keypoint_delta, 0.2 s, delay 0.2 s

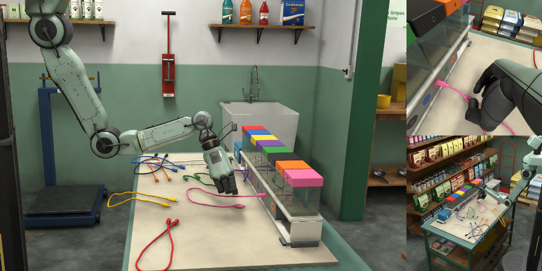R 118 520 1318, 38 90 24, 8 23 -97, 4, tips 23 39 128, 24 74 130, 8 52 89, -14 48 80. Base. Camera 595, 0 24 97, 100 -2 0

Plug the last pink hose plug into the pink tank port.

R426513547507509453508499461t500499500i500500500m500500500r500500500 B500500500
